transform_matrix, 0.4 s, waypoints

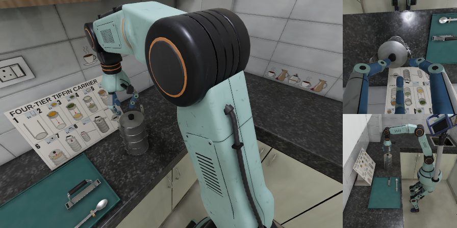R 483 -60 285, 0 0 -100, 53 85 0, 47, tips 0 -32 147, 27 16 147, -28 16 147. Base. Camera 30 148 656, 51 -55 -67, -73 -68 0
matrix: -0.847 0.531 -0.001 0.483 0.531 0.847 -0.001 -0.060 0.001 -0.001 -1.000 0.285; gripper: 0.047; thumb: 0.000 -0.032 0.147; index: 0.027 0.016 0.147; middle: -0.028 0.016 0.147
base: 0.000 0.000 0.000

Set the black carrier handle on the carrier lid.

matrix: -0.624 0.781 -0.006 0.477 0.781 0.624 0.001 0.043 0.004 -0.004 -1.000 0.279; middle: -0.027 0.015 0.147
